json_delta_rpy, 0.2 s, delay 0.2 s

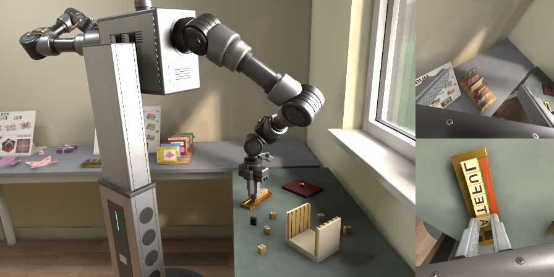R 243 -325 799, 0 0 -100, -2 -100 0, 20. L 297 534 1374, 74 -29 -60, -24 -96 16, 110. Base. Camera -685 -957 1370, 70 65 -28, 67 -74 -5

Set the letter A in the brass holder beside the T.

{"right": {"position": {"x": 0.6, "y": -0.6, "z": -1.1}, "grip": 0.00}}
